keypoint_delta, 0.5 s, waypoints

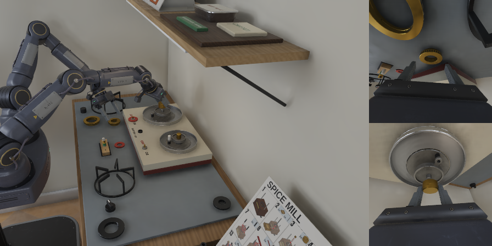R -83 672 1377, 38 81 45, -76 0 65, 40. L -340 769 1398, 51 81 -30, 51 -1 86, 75. Base. Camera 827, 2 50 87, 100 -4 0

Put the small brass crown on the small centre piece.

R501500498493500506504500496 L501501499501500499501500499 B500500500
